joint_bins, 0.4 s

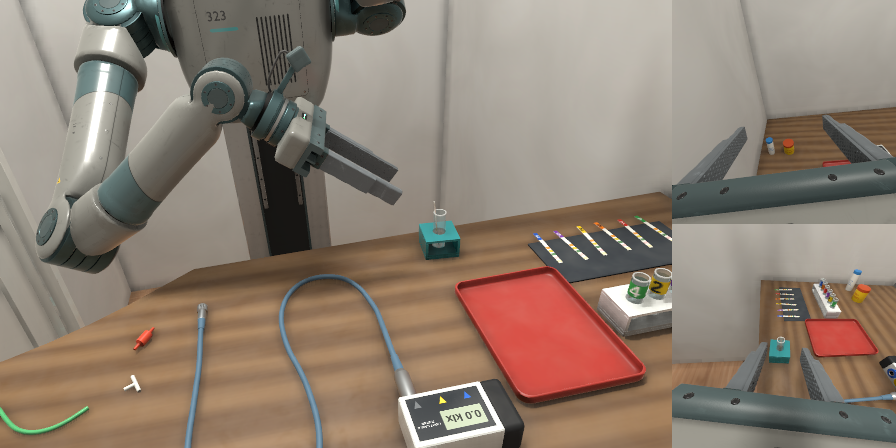R joints 53 10 -52 121 -118 76 6, 479 184 128, 8 81 -58, 99 -12 -2, 56. L joints 137 -8 104 131 -56 -89 58, 559 529 380, 95 10 -30, 11 -99 3, 128. Torso joints 593. Camera 1103 66 468, -84 5 -54, 11 99 -8

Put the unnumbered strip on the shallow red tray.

130 123 122 120 130 127 118 111 128 128 128 128 128 128 128 255 128
